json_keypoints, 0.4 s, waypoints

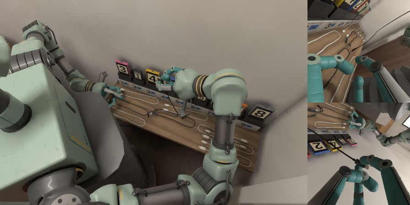R 401 37 1187, -37 74 -56, -32 47 82, 17, tips 0 27 100, 11 5 145, -10 5 143. L 259 232 894, 71 -69 -16, 5 -18 98, 10, tips 0 -1 147, 16 -9 109, -17 -10 108. Base. Camera 236 -283 1705, 17 45 -88, 89 -44 -5
{"right": {"points": [445.6, -51.5, 1254.1, 406.7, 28.3, 1171.2, 394.9, 45.7, 1201.9], "thumb": [0.0, 27.1, 99.7], "index": [10.8, 4.8, 144.6], "middle": [-9.7, 5.2, 143.2]}, "left": {"points": [174.6, 315.2, 912.5, 260.1, 229.8, 908.1, 258.8, 235.1, 878.9], "thumb": [0.0, -0.5, 146.6], "index": [16.4, -9.4, 108.5], "middle": [-16.6, -9.6, 108.1]}, "base": [0.0, 0.0, 0.000]}

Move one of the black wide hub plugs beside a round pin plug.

{"right": {"points": [443.8, -49.2, 1145.8, 434.6, -0.8, 1035.8, 423.2, 15.6, 1046.3], "thumb": [0.0, 27.7, 100.1], "index": [6.1, 3.7, 142.7], "middle": [-5.3, 5.2, 141.5]}, "left": {"points": [174.6, 315.1, 912.5, 260.1, 229.8, 908.1, 258.8, 235.0, 879.1], "thumb": [0.0, -0.2, 146.3], "index": [16.5, -9.8, 108.9], "middle": [-16.9, -10.0, 108.4]}, "base": [-0.3, -0.1, 0.000]}
